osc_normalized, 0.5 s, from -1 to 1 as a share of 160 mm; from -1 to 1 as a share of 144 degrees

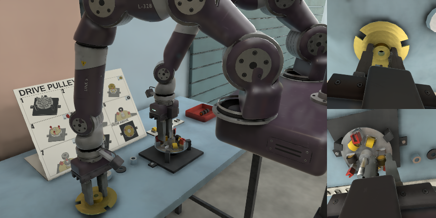R 387 83 932, 0 0 -100, -1 100 0, 19. L 367 378 868, -1 0 -100, 0 -100 0, 34. Base. Camera -162 676 1344, 64 -68 -36, -73 -68 0

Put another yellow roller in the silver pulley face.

[0.002, -0.002, -0.057, 0.000, 0.000, 0.000, 0.79, 0.000, 0.000, 0.000, 0.000, 0.000, 0.000, 0.99, 0.000, 0.000, 0.000]
